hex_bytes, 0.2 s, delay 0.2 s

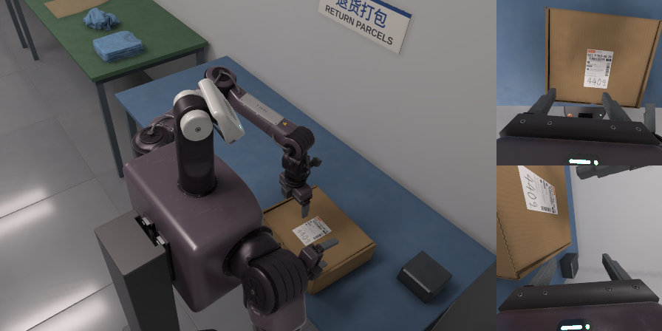R 277 1050 704, 77 26 58, 21 -97 15, 88. L 191 1035 882, 11 99 8, 55 0 -84, 88. Base. Camera 2042, 2 70 71, 100 -4 0

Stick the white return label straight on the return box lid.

80080080080080080032F800800800800800800321800800800
